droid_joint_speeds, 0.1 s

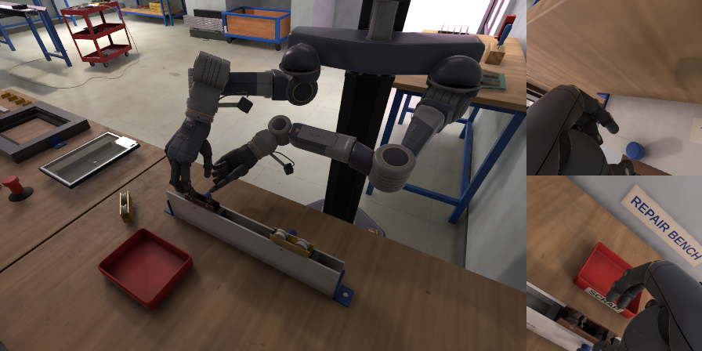R joints 62 97 -64 91 73 -87 39, 542 -330 163, 0 0 -100, 98 -21 0, 46, tips 15 16 124, 24 77 125, 6 78 125, -10 40 66, -21 39 60. L joints -29 78 -83 71 14 -61 -56, 469 -329 81, 97 -24 4, 15 69 71, 20, tips 15 -23 124, 15 -72 125, 6 -43 74, -10 -40 66, -22 -39 60. Torso joints 417. Base. Camera 934 -25 575, -71 -27 -65, -33 94 -2

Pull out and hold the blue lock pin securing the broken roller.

[0.00, 0.00, 0.00, 0.01, 0.00, 0.00, 0.00, 0.52, 0.000, 0.000, 0.000, 0.000, 0.000, 0.000, 0.000, 0.000, 0.000, 0.000, 0.000, 0.000, 0.000, 0.000, 0.000, -0.01, 0.03, 0.04, -0.27, 0.08, 0.24, -0.13, 0.89, 0.000, 0.000, 0.000, -0.002, 0.013, 0.003, 0.000, 0.000, 0.000, 0.000, 0.000, 0.000, 0.002, -0.008, -0.010, 0.000, 0.000, 0.000, 0.00]
